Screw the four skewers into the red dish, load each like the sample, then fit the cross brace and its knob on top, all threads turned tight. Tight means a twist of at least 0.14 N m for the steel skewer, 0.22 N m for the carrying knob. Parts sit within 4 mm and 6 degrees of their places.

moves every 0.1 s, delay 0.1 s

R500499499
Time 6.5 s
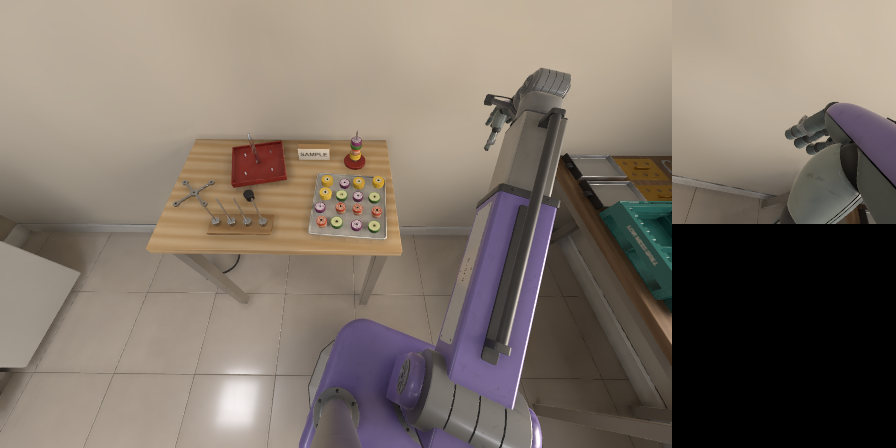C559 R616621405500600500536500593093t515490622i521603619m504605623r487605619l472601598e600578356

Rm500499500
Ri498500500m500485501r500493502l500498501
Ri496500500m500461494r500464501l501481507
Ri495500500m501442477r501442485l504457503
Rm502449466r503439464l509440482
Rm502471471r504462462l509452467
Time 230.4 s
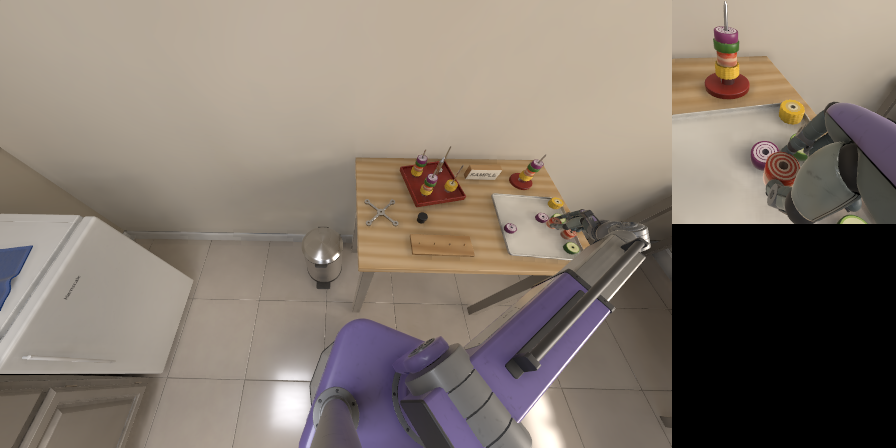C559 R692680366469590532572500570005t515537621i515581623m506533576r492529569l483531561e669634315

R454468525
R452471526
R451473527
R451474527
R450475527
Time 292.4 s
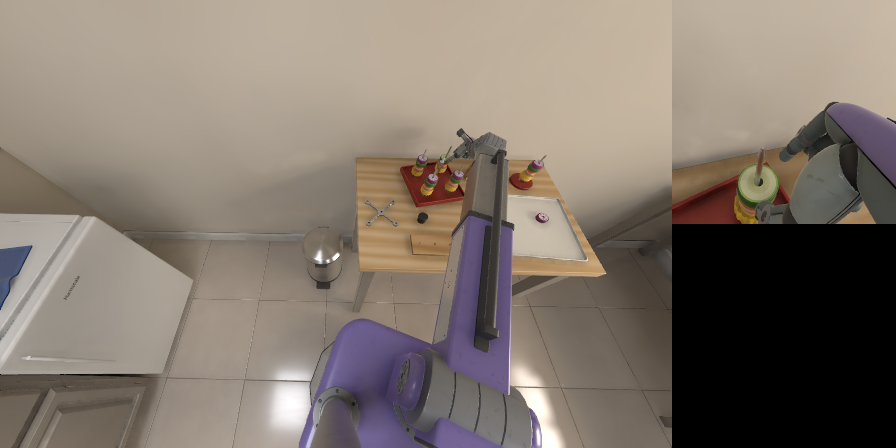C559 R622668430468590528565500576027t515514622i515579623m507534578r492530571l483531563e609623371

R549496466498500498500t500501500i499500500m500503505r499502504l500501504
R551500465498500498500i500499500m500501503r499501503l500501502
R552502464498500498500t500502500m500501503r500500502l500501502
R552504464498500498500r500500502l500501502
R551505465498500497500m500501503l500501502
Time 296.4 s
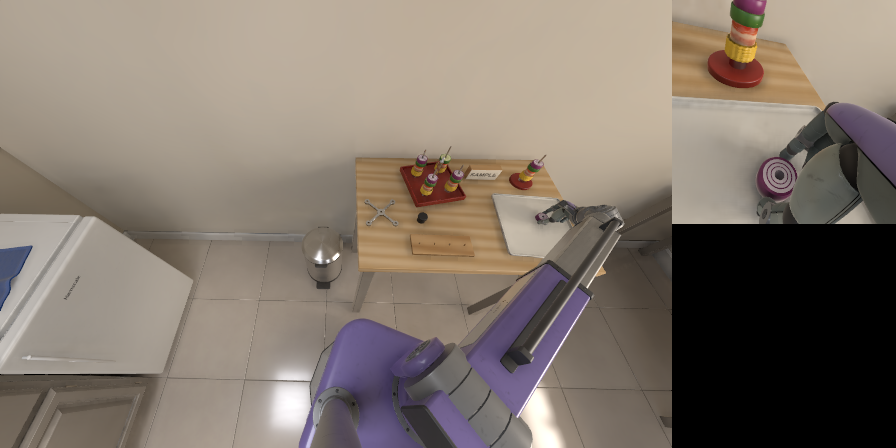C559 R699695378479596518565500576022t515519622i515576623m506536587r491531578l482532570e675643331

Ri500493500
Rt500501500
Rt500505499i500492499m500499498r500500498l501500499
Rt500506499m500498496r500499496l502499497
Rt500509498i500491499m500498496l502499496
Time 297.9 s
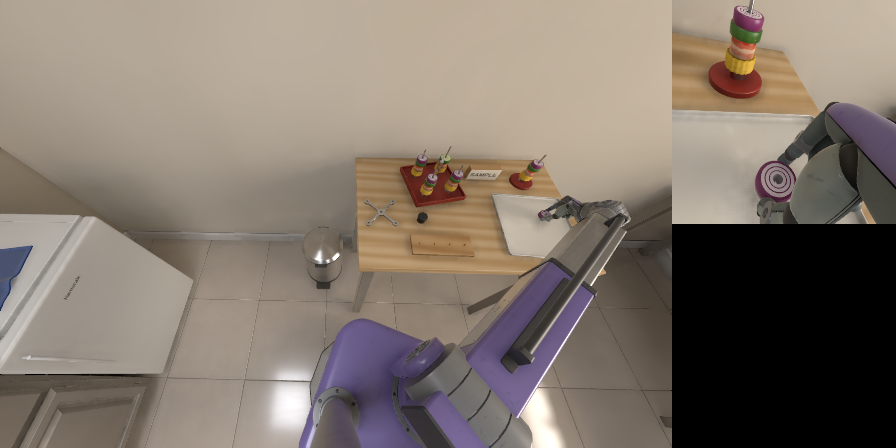C559 R695685381479596518565500576016t515520622i515569623m506533576r492529569l483531561e671635333

R459469527
R455471530
R454473530
R455475530
R454476531
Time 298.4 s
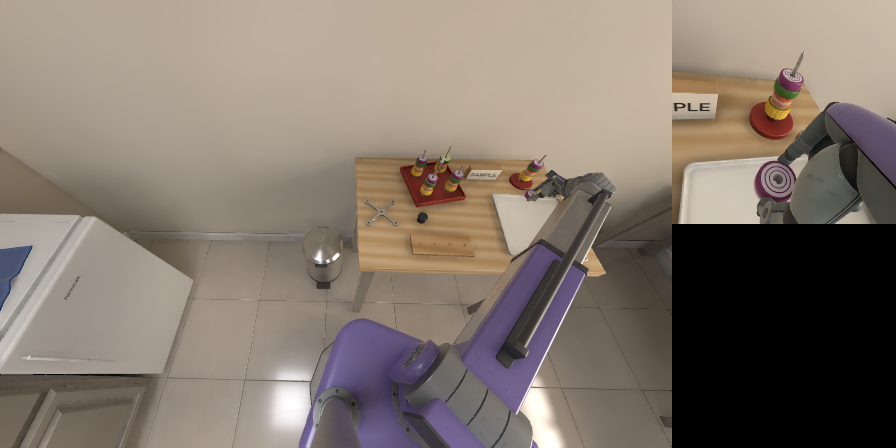C559 R677673393479596518565500576016t515520622i515569623m506533576r492529569l483531561e652623345

R454478531
R453478531
R453479530
R453479530
R453480531
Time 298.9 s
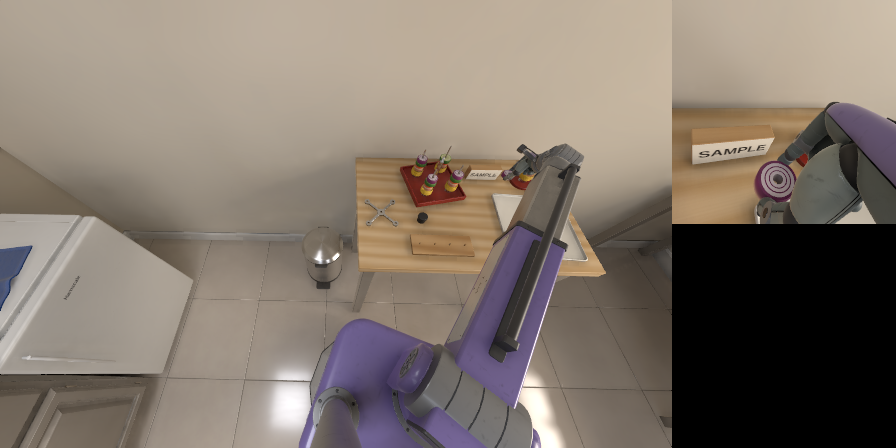C559 R652661410479596518565500576016t515520622i515569623m506533576r492529569l483531561e632614357

R452481532
R452482532
R453483531
R453485531
R452487531
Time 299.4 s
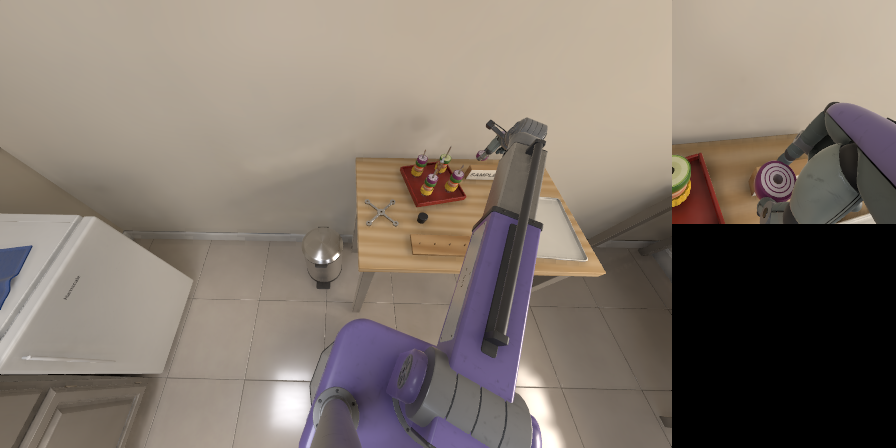C559 R628653426479596518565500576016t515520622i515569623m506533576r492529569l483531561e612607371

R456491529
R462495525
R474502517
R484508509
R494507503
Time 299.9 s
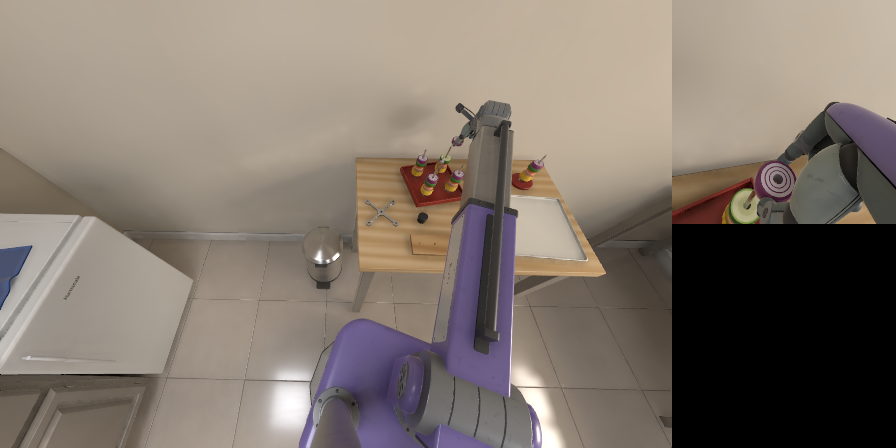C559 R612653437479596517565500576016t515520622i515569623m506533576r492529569l483531561e599607381

hold
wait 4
R501499498
hold
R501498498
hold
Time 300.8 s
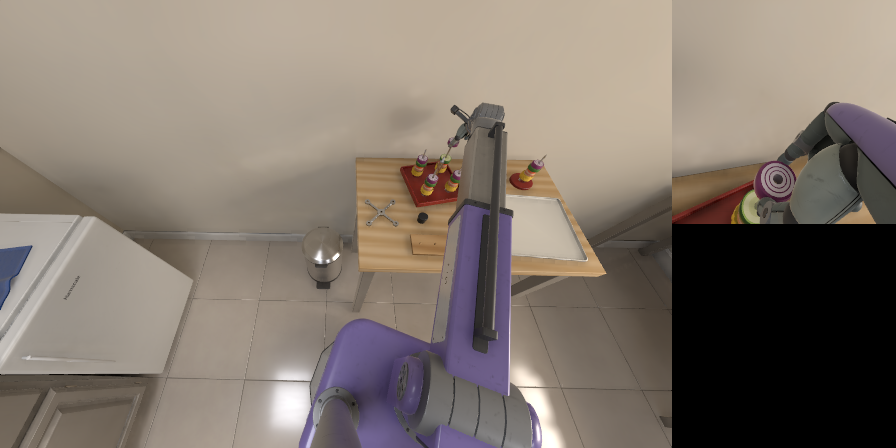C559 R612654437479596518565500576016t515520622i515569623m506533576r492529569l483531561e598607381

hold
hold
R500501498
R500504498
R500509498
R500513499
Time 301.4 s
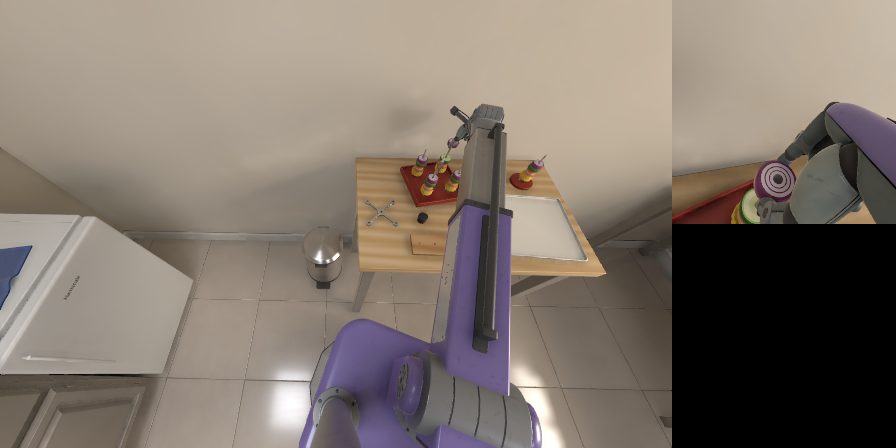C559 R612656437479596518565500576016t515520622i515569623m506533576r492529569l483531561e598609381

R501517499
R501520498
R501523498
R500525498
R500521499
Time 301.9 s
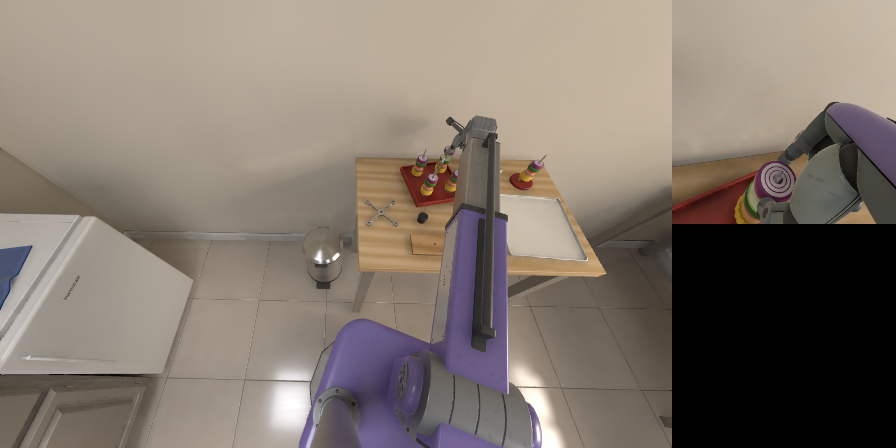C559 R612668437479596518565500576016t515520622i515569623m506533576r492529569l483531561e598618381

R500514499
R500507499
hold
hold
hold
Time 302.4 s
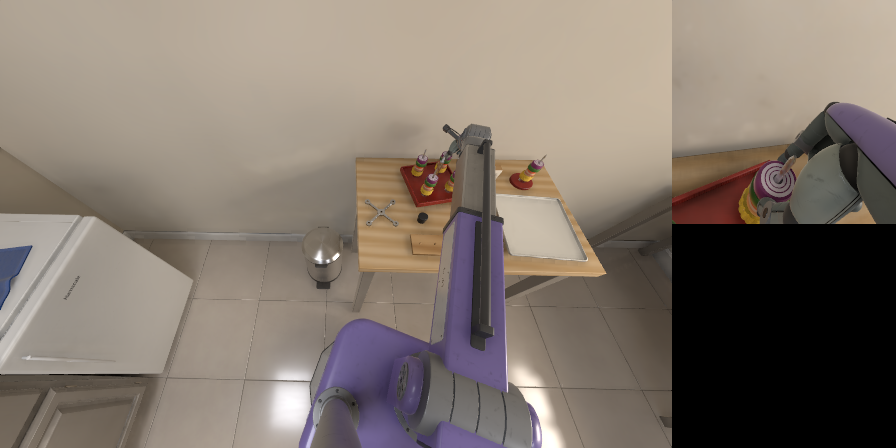C559 R612671437479596518565500576016t515519622i515569623m506533576r492529569l483531561e598622381

Rt500504499i500497500
R500497498t501500500i500499500r500500501
Rt500499500i500501500r500500501
Ri500501500r500500499
R499497498t499500500i500501500r500500499
R498496496t500499500i500502500
R500488494500501500500t500495500i500506500m500500501r500500501
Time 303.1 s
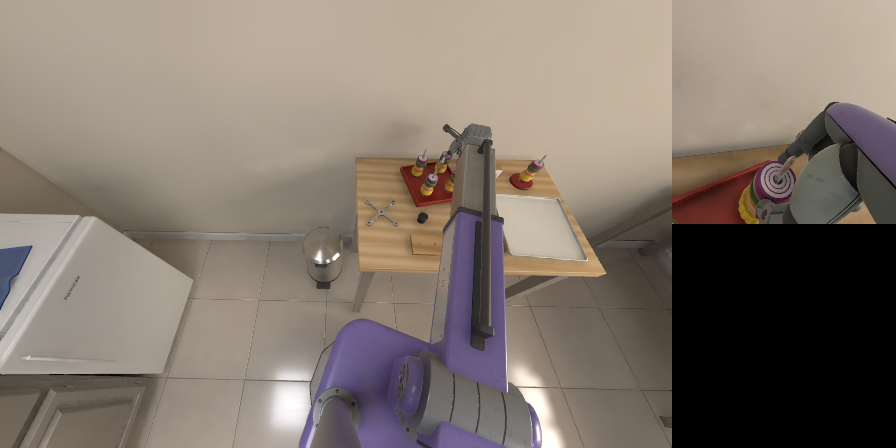C559 R611670437479596518565500576019t515517622i515571623m506533576r492529569l483531561e598621380

R503479492t500494500i500511500m500501503r500501503l500500502
R503466487499504499500t500497500m500502505r499502505
R499460480499507498500t500501500i500504500m500503505r499502505l500502508
R487459471498509498500i500499500m500501503r499501505
R475466465497511498500t500502500i500502500m500501506r500500504l500502507
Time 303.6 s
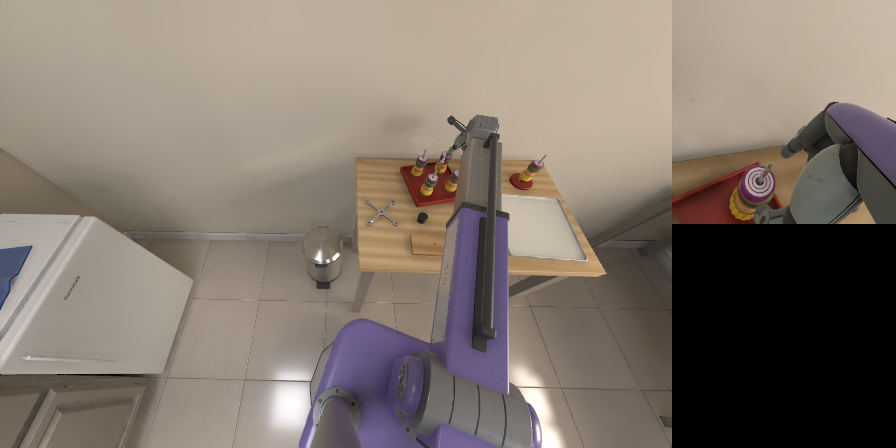C559 R610655429482597518571500570029t515514622i515581623m506536582r491531576l482532567e594608374

R464476463497512497500t500505500i500499500
R457486463497513497500t500504500
R453495464496514498500l500500501
R451501466495514498500i500498500
R451507468495515498500
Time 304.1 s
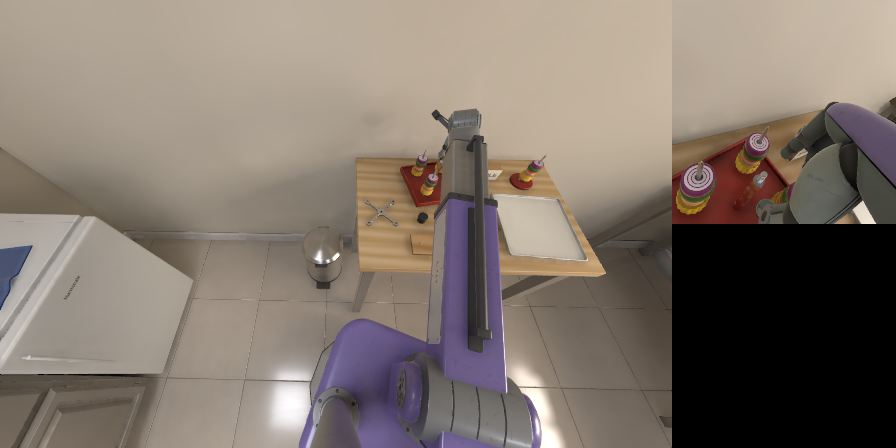C559 R593648413490598516584500555024t515518622i515580623m506536586r491531578l482532570e569602361

R451511469495515498500t500501500
R451516470495515498500t500501500i500499500
R452519471495515498500
R453523473495515499500i500499500
R454527474494515499500
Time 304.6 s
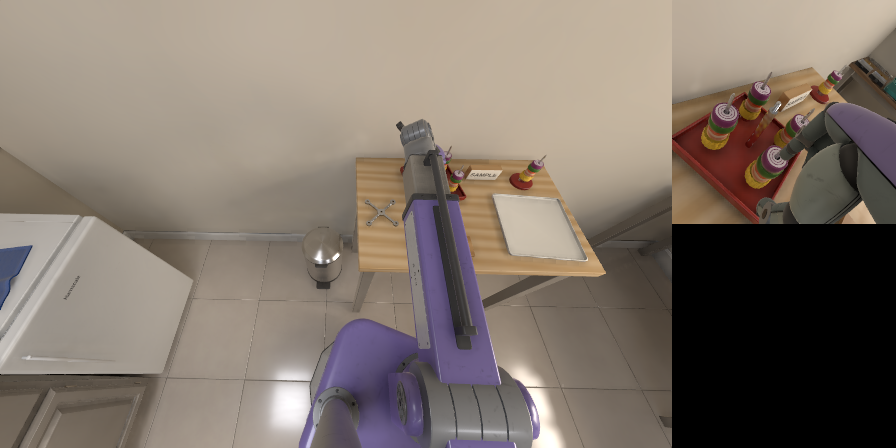C559 R567656397498599511596499529022t515519622i516578623m506536586r491531578l482532570e544608355

R456531476494514500500
R459535478495513500500
R464540480495512500500t500502499i500502500
R469544483495511500500t500506499i500497500m500499498r500499497l501500498
R477545488496510501500t500501500i500501500m500501500r500500499l500500501
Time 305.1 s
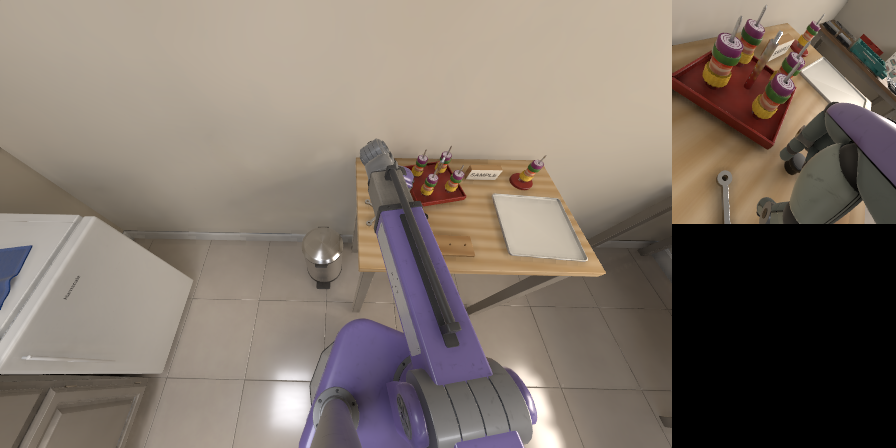C559 R550672388500600504600499510021t515521622i516578623m506536586r491531578l482532570e525623355

R485541492497508501500t500499500i500499500m500501501
R493533496498505501500m500501501
R498524498499503500500t500498500
R500512499i499500500
hold
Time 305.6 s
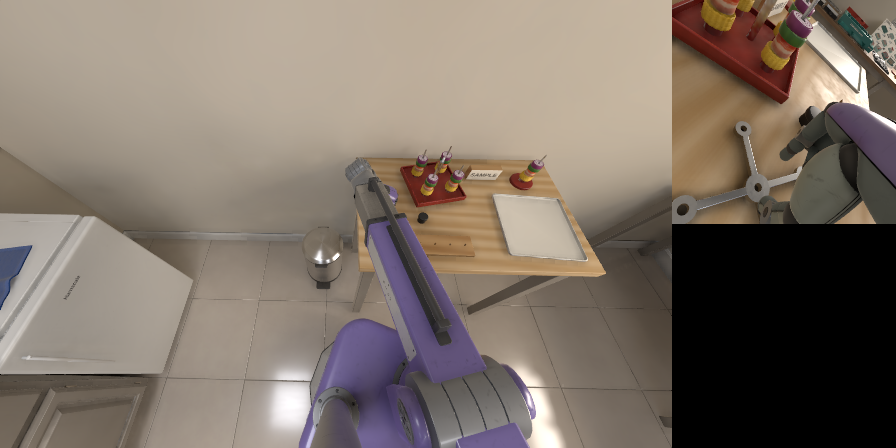C559 R544689385501600500600499499021t515520622i516577623m507537587r491531578l482532570e522635357

Rt500503500i500501500l501500500
Rt501506499i501498500m500498496r500499496l501500497
Rl502499496
Rt500504499i500498500m500498496r500499496
Rt499496501i499498500m500501503r500501502l500501502
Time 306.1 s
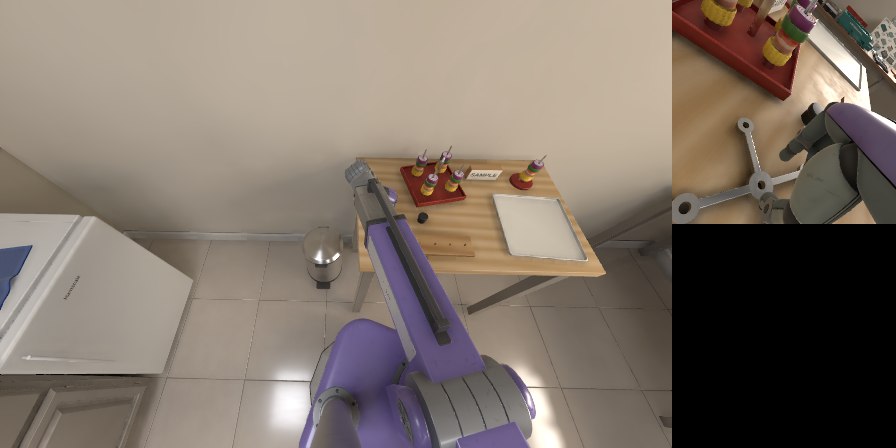C559 R544689385501600500600499499015t516525621i516576623m507535583r492531575l482531567e522635357

R501505499t499494501i499499500m500501503
R501514498t500497501i500497500l500501502
R501518497m500501502l500501502
R501518498t500501500
R501512499
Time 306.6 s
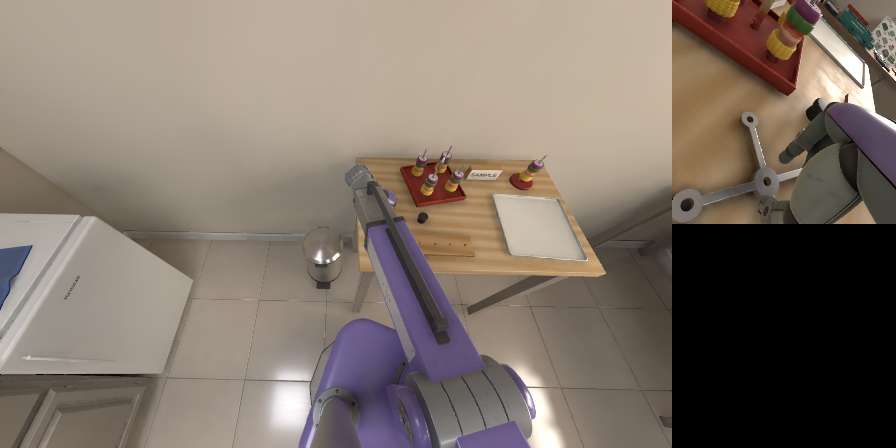C559 R544696384501600500600499499017t515522622i515573623m507536587r492532578l482532570e522640357

hold
hold
Ri500497500
Rt500503500i500491499
Rt500504500i500491499
hold
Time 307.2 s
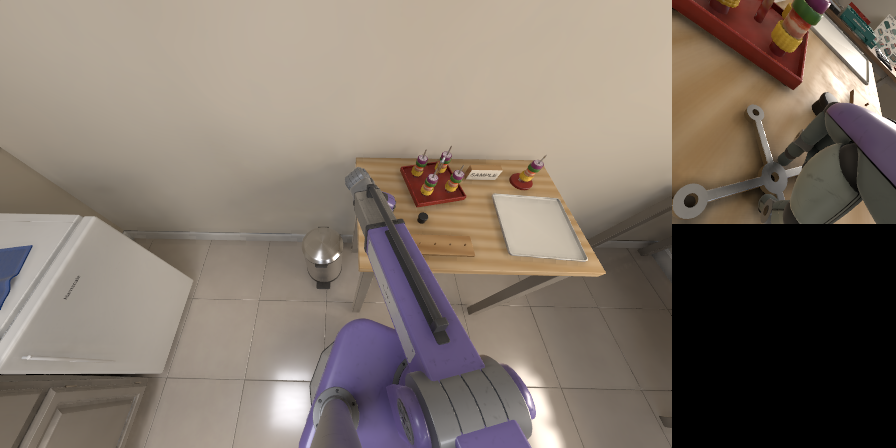C559 R544697385500600500600500499014t515522622i515568623m507536587r492532578l482533570e522641357

Rt500505500i500501500
Rt500503499i500499500
Rt502519494i503482495m500499497r500499497l501499499
Rt504533486i506467488m500498496r500499496l501499496
Rt505540480i508460481m500498496r500499496l502499496
Ri507462482m500498496r500499496l502499496
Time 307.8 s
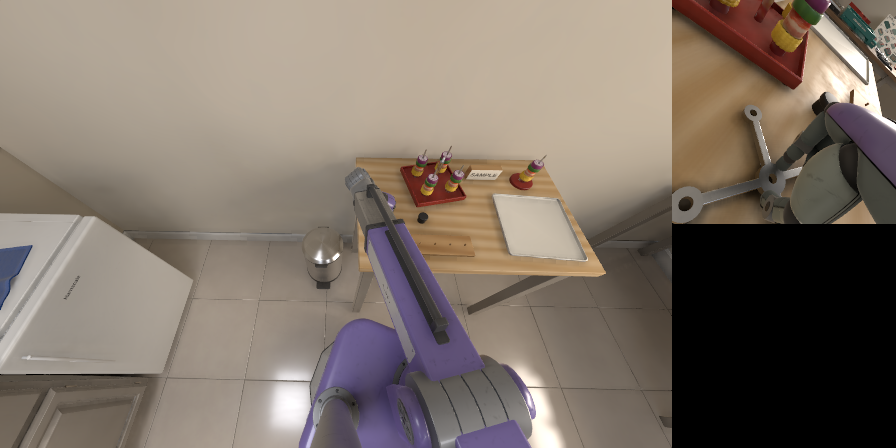C559 R544697385500600500600500499006t515527621i516562622m507535584r492531575l482532567e522641357

Rt504534483i507466483m500498496r500499496l502500496
Rt504533483m500498496r500499496l501499496
Ri507468483m500499496r500499496l501499496
R500503499m500499496r500499496l500499496
R500502499m500499496r500499496
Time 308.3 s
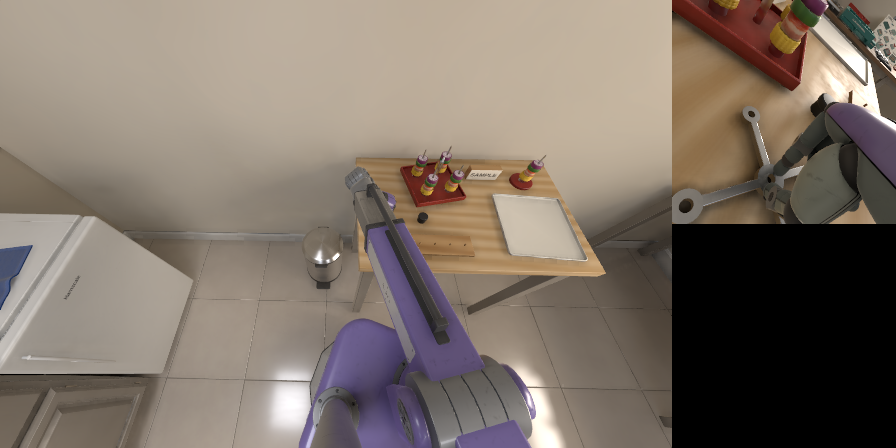C559 R544696385500600500600500499000t516532620i517557621m507533578r492530570l484530561e522641357

R501497499m500499496r500499496
R503493501m500499496r500500496l501501498
R508492507500498500500
R513493512500496500500t503528486i505472487m500500497r500500496l500501499
R517493516500494500500t502522490i504479491l500500499
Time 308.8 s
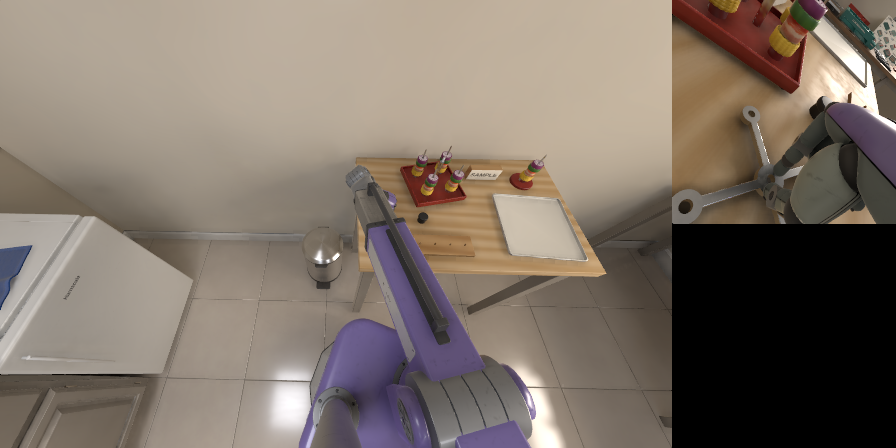C559 R546694386500600500600500501000t516532620i517557621m507531573r492529566l484531557e524639358

R518492517500494500500t503525488i505476489m500501498
R519490517500494500500t503528485i505472486m500501498
R518489517500494500500t504532482i506469483l501500501
R518488517501494500500t504533482
R518488517501494499500i506468483
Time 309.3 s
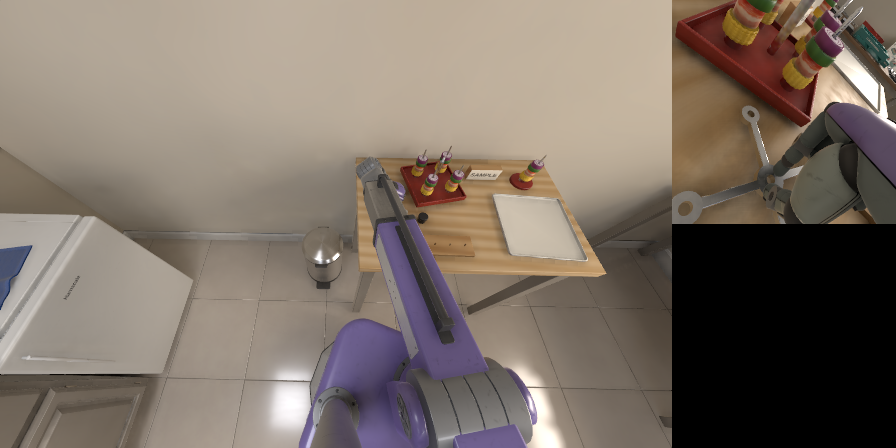C559 R555690396500600499599500512000t516532620i517556621m507532570r492529564l483531556e531636364

R517489517501494496500
R517492517501495493500
R517495518502497492500
R516499516503498491500
R512504512503499490500
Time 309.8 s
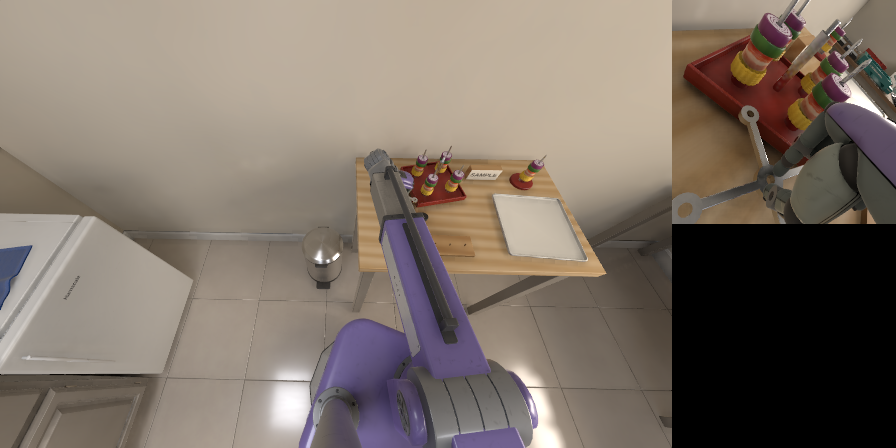C559 R563687404509600501598491519000t516532620i517556621m507532570r492529564l483531556e535636370

R507508508502500490500
R502510503502500491500
R500509500502500492500
hold
hold
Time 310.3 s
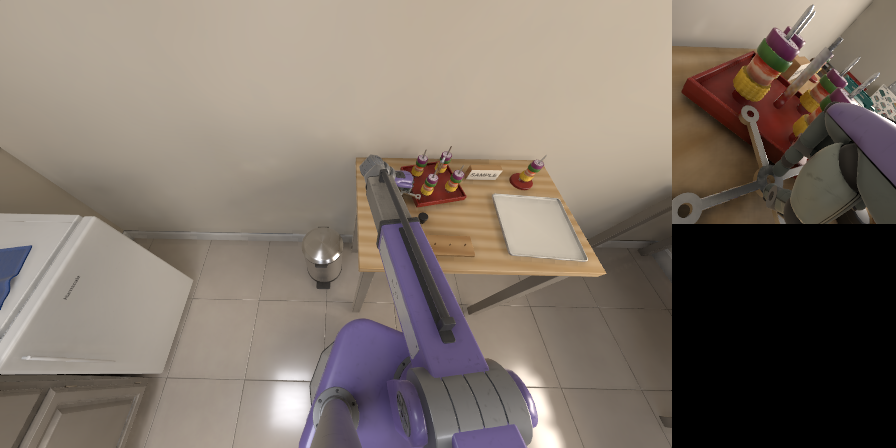C559 R566692407524597505595476519000t516532620i517556621m507532570r492529564l483531556e531644371

hold
hold
hold
R501500499
hold
hold
R500499499
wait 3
R501499499t504532483i506469484l500500501
Rt503524489i504480491m500500504r499500502l500500502
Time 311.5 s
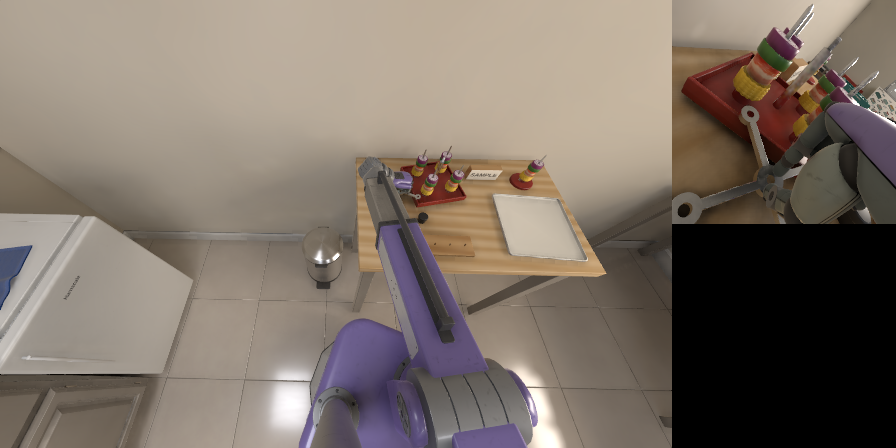C559 R566692407524597505595476519000t516532620i517556621m507532570r492529564l483531556e531644372

Rt500505498i500501500m500501511r499501506l500501508
Rt499489502i498517502m500502510r499502512l499501510
Rt499487502i498520502m500502511l499502512
Rt499486502i498522502m500502504r500502506
Rt500494500i500510500m500501503r500501503l500501504
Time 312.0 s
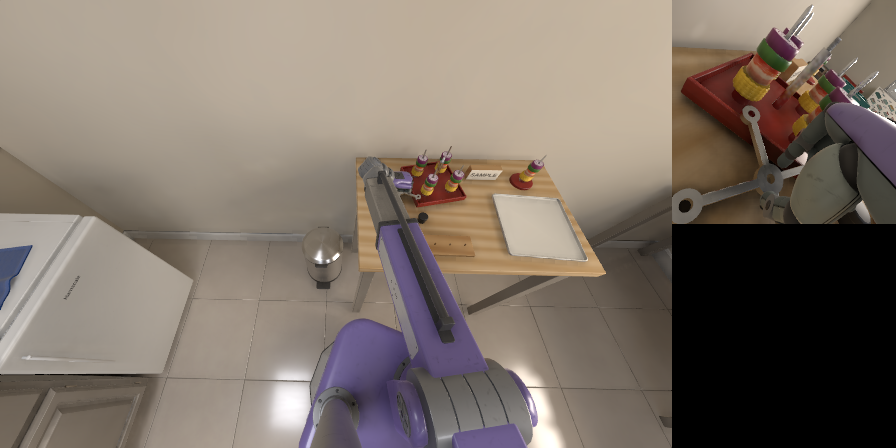C559 R566692407524597505595475519021t515520622i515577623m507535583r491531577l482532569e531644371

Rt500499500i500501500m499501503
R500500500i500497500m499501503l500500501
R499504503500497499500m500501503
R498508505500495498500t500503500i500498500
R498506504500496498500t500505500i500495500
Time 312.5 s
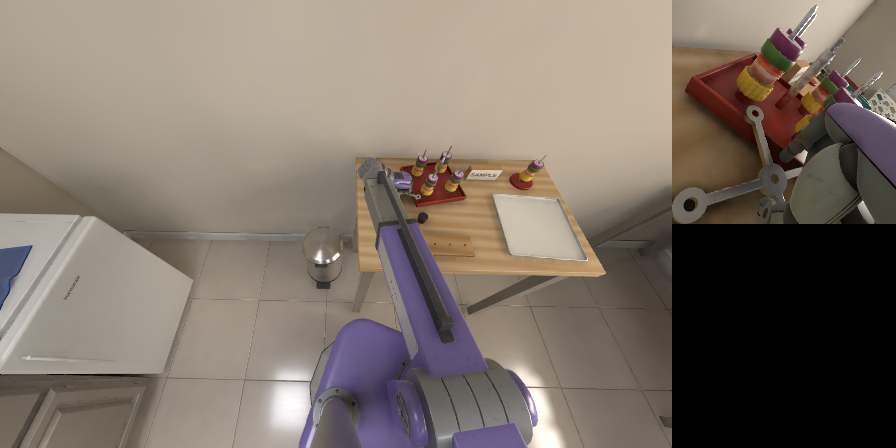C559 R565694409525597505594474523019t515521622i515575623m507536587r491531578l481532570e531646372

Rt500505500i500492500
R500499499t500504500i500492500
Rt500504500i500492499
Rt500504500i500498500
Rt500500499
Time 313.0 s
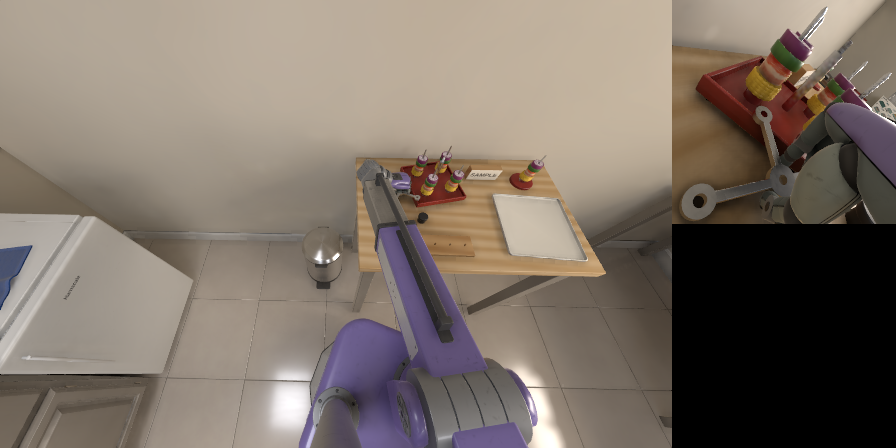C559 R565694409526596506594473523010t515526622i515567623m507536587r491531578l481532570e530647372

Rt501509497i501491498m500500498r500500498l501500500
Rt502517494i503481495m500498496r500499496l502499496
Rt502524492i504475493m500498496
Rt502523492m500498496r500499496l502499496
Ri504478494m500498496r500499496l502500496
Ri504478493m500498496r500499496l501500496
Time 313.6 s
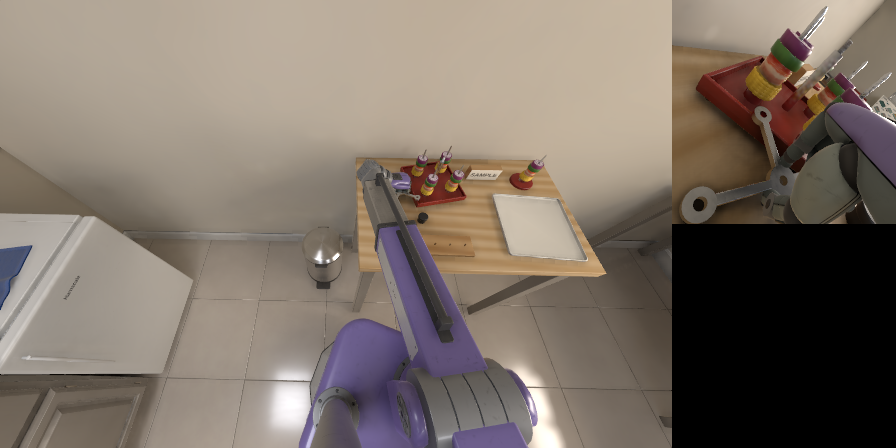C559 R565694409526596506594474523006t515528622i515564622m507534582r492530574l483531565e530647372

Rm500499496r500499496l501499496
Rm500499496r500499496l500499496
Rm500499496r500499496
Rm500499496r500499496l500500498
Rm500499496r500500496l500501498
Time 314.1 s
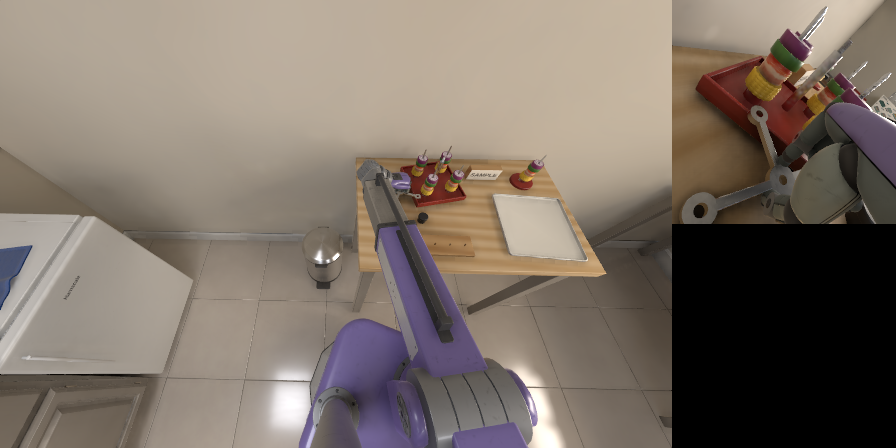C559 R565694409526596506594474523005t515528622i517564623m507532575r492528568l483530559e530647372

R501497499
R501493499500500502500t504523491m500500497r500500497
R502487500499500506500
R503480500497500512500m500501498r500500497
R504476499496500516500
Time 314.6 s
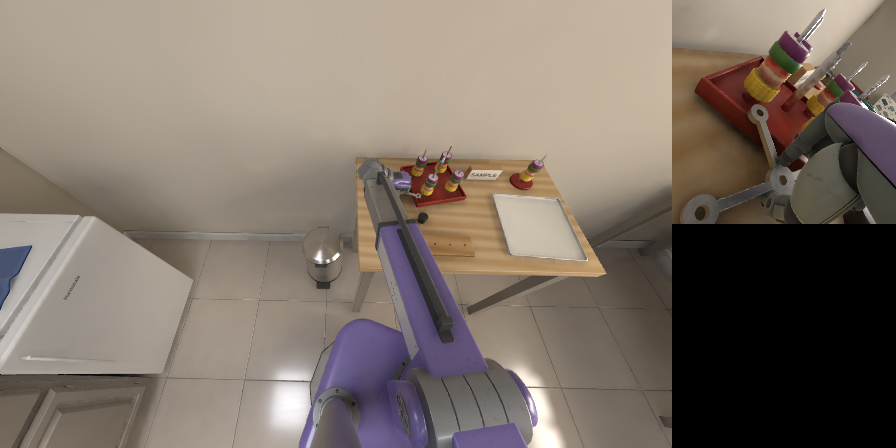C559 R565691409521598505595479523005t515528622i517564623m507531571r492528565l483531557e533641372

R504473499496500517500
R503478500497500514500
R502487500
hold
hold
